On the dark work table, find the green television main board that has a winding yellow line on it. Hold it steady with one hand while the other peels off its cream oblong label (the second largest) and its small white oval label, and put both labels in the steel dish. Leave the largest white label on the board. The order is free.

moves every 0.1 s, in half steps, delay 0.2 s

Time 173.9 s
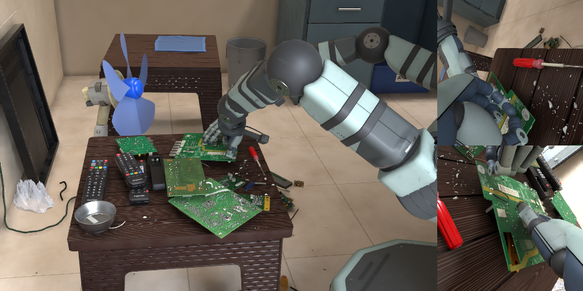C528 R514660556504600496414501449026t547587562i523622580m504629585r485621582e598589554 L509654524481598505476500403000t515469590i516452592m505464561r492466555e530567443

hold
hold
hold
Rm500489508
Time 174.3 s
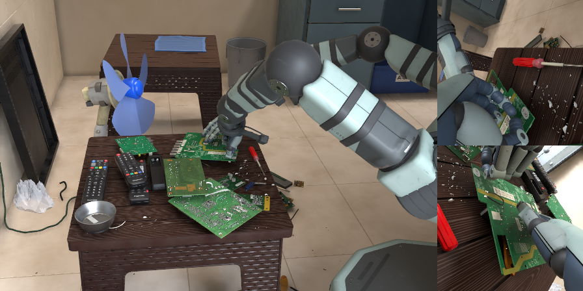C528 R513659555500600495414498449022t547587562i523622580m504622592r485621582e598588555 L509654524481598505476500403000t515469591i516452592m505464562r492466556e530567443

Rm500490507 L502500499500498500500t500502500i499498500
Rm500491507 L502498499501484498500t500505500i499495500
Rm499491506 L500498500503472497500t500506500i499494500
R508514500502500491500m499492506 L500496500505464496500t500504500
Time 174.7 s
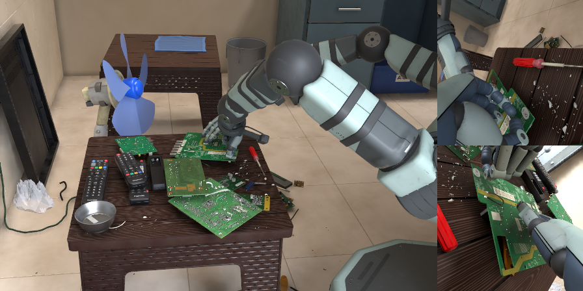C528 R513659555501600495414498449022t547587562i523622580m504623592r485621582e598588554 L509654524481598505480501402001t515471591i515450592m505464562r492466556e530566443

R508518500504500491500m499493506 L502498499505464495500
R510522497503500489500m500493506 L502498499503464495500
R510524497505500488500m500492507 L502500499503464497500
R509528495505500486500m500493507 L502498499503464497500
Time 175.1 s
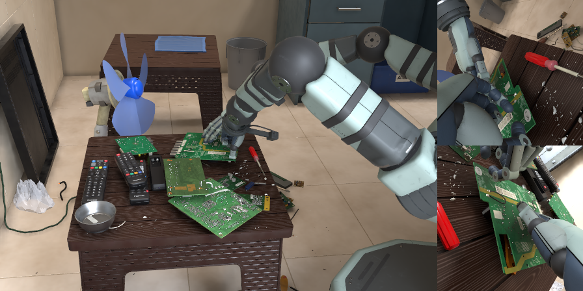C528 R513660556502600496414500449024t547587562i523622580m504626589r485621582e598588554 L509653524484599503506504400007t515475591i515446592m505464562r492466556e531565443

R509530495504498484500 L500498500505464496500
Rm499491509 L500500500506464498500
Rr500499501 L500502500506464498500
Ri499499501r500499501 L502502499506464498500
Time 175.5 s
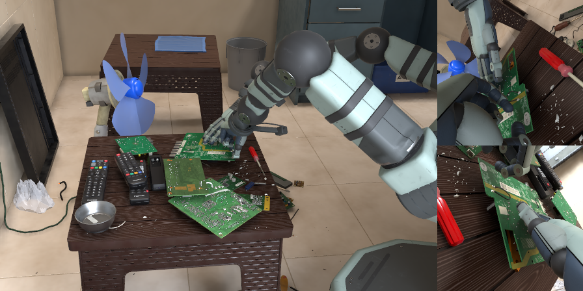C528 R514661556504600497414501449027t547587562i523622580m504631583r485622581e597589554 L509653524485599503531508405007t515475591i515446592m505464562r492466556e533563445

R506524492505500486500m499488512 L502502499504464499500
Rm499488513r500499502 L502502499504464499500
Ri500499501 L500502500506464500500
Ri500498502m500487513 L499502498506464500500
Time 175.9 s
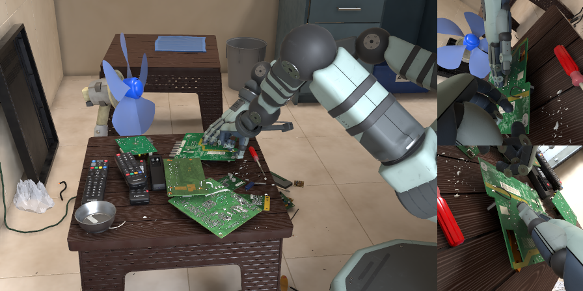C528 R514661556503600496414501449027t547587562i522622580m504631583r485622581e598589554 L510653524485599503555511417007t515475591i515446592m505464562r492466556e537562450

L501504498504462501500e516504535
Ri500497503 L502504499504462501500
Rm499485514 L502506499505464503500
Rm499485515 L502504499505464503500
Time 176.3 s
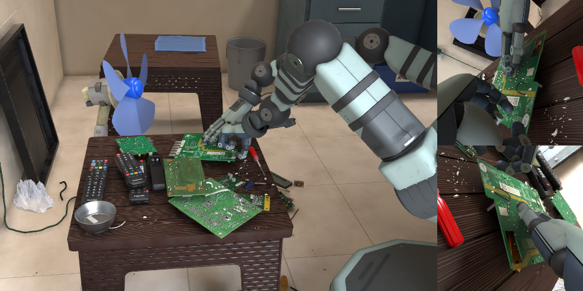C528 R514661556503600496414501449026t547587562i522621580m504631583r485622581e597589554 L510653524484599503575514435007t515475591i515446592m505464562r492466556e540562457

Ri500497503m499485515r499498502 L504504499505462503500
Rm499484515 L504504499505462503500
Ri500498503 L502506499505464505500
Rr500499502 L502506499504464505500
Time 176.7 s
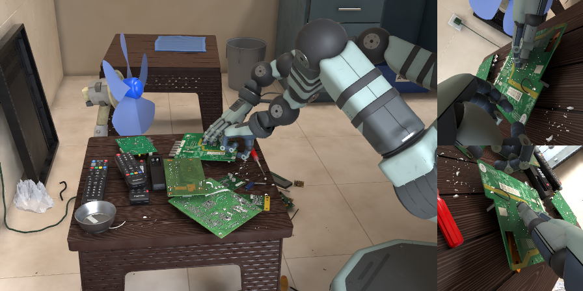C528 R514661556503600496414501449026t547587562i522620581m504630584r485622582e598589554 L510654524481598502589518458007t515475591i515446592m505464562r492466556e545564466

Rm500484515r500499502 L502506499504466505500
Rm500483515 L502504499503478503500
Ri501497503
Rm500483516r500499501
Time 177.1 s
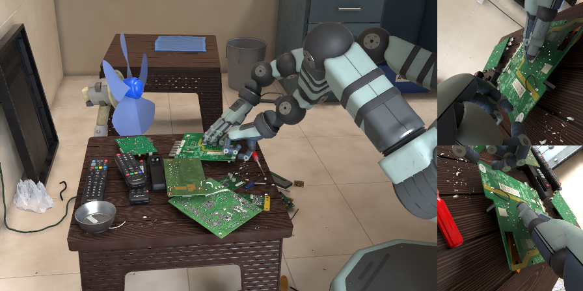C528 R513661556503600496414500449026t547587562i522621581m504630584r485622582e598589554 L511655524477597500595522479007t515475591i515446592m505464562r492466556e550567473

hold
Ri500498502m500483516
Rm500483515
Rm500482516r501500500
L498502499
Ri499499502
hold
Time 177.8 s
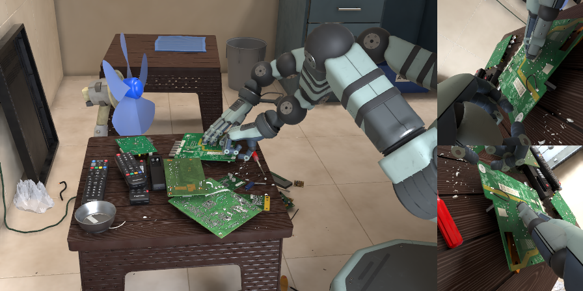C528 R513661556503600496414500449025t547587562i523620582m504630585r485622582e598589554 L511655524477597500595522479007t515475591i515446592m505464562r492466556e550567473

hold
Ri499496504m499482515 L500504500
Ri500495504r500500499 L502508499
Ri500496503r500499500 L502510499
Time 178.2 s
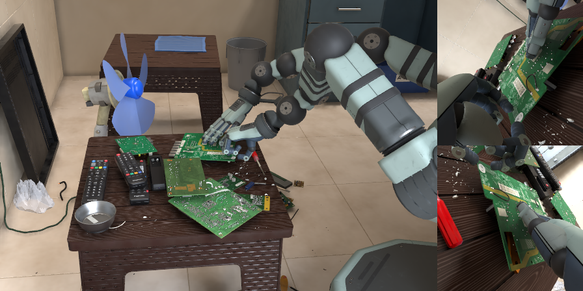C528 R513661556503600496414500449025t547587562i522620582m504630585r486622582e598589554 L510655524477597500595522479007t515475591i515446592m505464562r492466556e550568473

Ri501499500r499500500 L502508499
Ri501500500m500482516 L502504499
Ri501500500m500481516 L504502501
Rm500481516 L506502500i500501500
